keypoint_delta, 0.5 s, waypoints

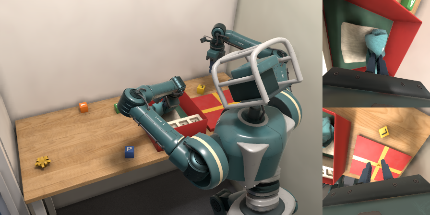R 279 825 1390, -1 100 1, 55 0 84, 28. L 34 919 1219, -22 84 50, -33 -54 77, 7. Base. Camera 1033, 1 61 79, 100 -2 0

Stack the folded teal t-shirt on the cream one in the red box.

L502516492510517478508508483 B500500500
